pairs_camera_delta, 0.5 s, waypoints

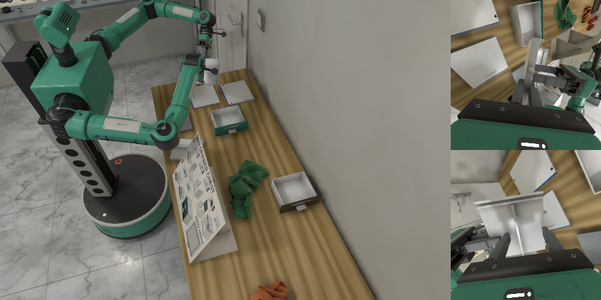R -115 -387 1516, 13 -2 99, -9 100 3, 70. L -112 -460 1539, -11 99 13, -17 12 -98, 11. Base. Camera 1148, -4 -63 -78

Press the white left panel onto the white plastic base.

R: position x=-26 y=+42 z=+103 rotation rx=-30.4 ry=-7.9 rz=-7.5 grip=-2 | L: position x=+12 y=-99 z=+40 rotation rx=+14.4 ry=+1.7 rz=-2.2 grip=-11
